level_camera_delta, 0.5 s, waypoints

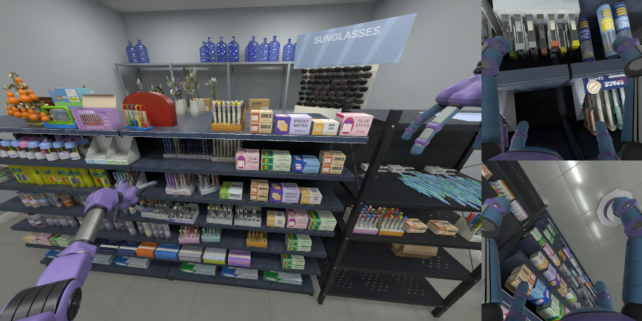R 586 158 423, 0 100 0, -99 0 -16, 195, tips 0 -110 179, 109 0 179, 0 109 179, -109 0 179. L -596 581 757, -8 55 83, -78 49 -39, 195, tips 0 110 179, 110 0 179, 0 -110 179, -110 0 179. Camera 1562, 0 43 90, 100 0 0

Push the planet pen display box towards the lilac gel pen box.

R500500500 L495506521500500500500t500500500i500500500m500501500r501500500
